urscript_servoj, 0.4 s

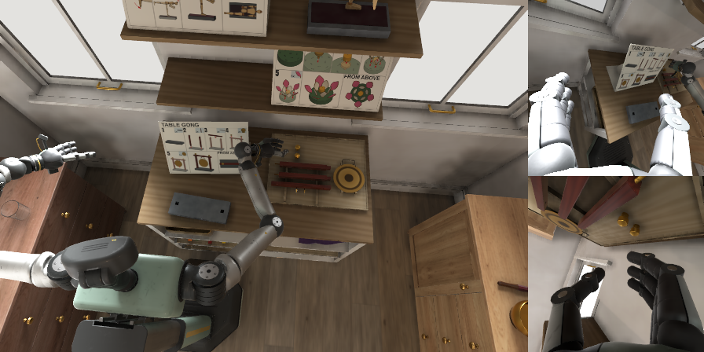R joints 54 37 -57 79 27 -96 -53, 730 -443 162, 40 -74 -54, 69 63 -36, 33, tips 0 -26 145, 23 24 147, 0 24 147, -23 24 147. L joints 72 95 -43 118 -58 23 -147, 522 364 387, 64 -51 -58, -31 -86 42, 126, tips 0 76 145, 23 -74 147, 0 -74 147, -23 -74 147. Torso joints 697. Base. Camera 17 -424 1479, 39 4 -92, 9 -100 0
servoj([0.9407, 0.6453, -0.9920, 1.3841, 0.4765, -1.6836, -0.9181]) # right
rq_move(189) # right
set_thumb([0.000, -0.026, 0.145]) # right
set_index([0.023, 0.024, 0.147]) # right
set_middle([0.000, 0.024, 0.147]) # right
set_ring([-0.023, 0.024, 0.147]) # right
servoj([1.2648, 1.6603, -0.7502, 2.0640, -1.0158, 0.4075, -2.5719]) # left
rq_move(0) # left
set_thumb([0.000, 0.076, 0.145]) # left
set_index([0.023, -0.074, 0.147]) # left
set_middle([0.000, -0.074, 0.147]) # left
set_ring([-0.023, -0.074, 0.147]) # left
set_torso([0.697])
set_base([0.000, 0.000, 0.0000])

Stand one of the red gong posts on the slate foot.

servoj([0.9411, 0.5002, -0.7966, 1.1159, 0.5653, -1.7356, -0.7879]) # right
rq_move(188) # right
servoj([1.2647, 1.6610, -0.7508, 2.0640, -1.0145, 0.4085, -2.5721]) # left
set_base([0.000, 0.000, 0.0001])
